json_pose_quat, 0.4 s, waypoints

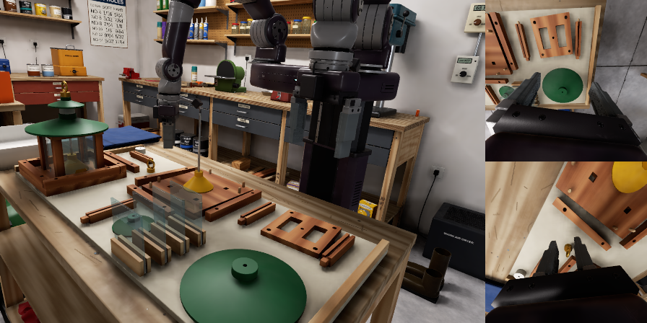R 421 -203 914, 0 0 -100, 54 84 0, 32. L 382 345 1047, 0 0 -100, 0 100 0, 94. Base. Camera 810 690 1175, -58 -75 -31, -80 59 7
{"right": {"position": [0.421, -0.203, 0.914], "rotation": [0.002, 0.281, 0.960, -0.002], "gripper": 0.032}, "left": {"position": [0.382, 0.345, 1.047], "rotation": [0.001, 0.000, -1.000, 0.000], "gripper": 0.094}, "base": [0.000, 0.000, 0.000]}

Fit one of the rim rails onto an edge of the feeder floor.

{"right": {"position": [0.442, -0.172, 0.893], "rotation": [-0.001, 0.049, 0.999, -0.004]}}
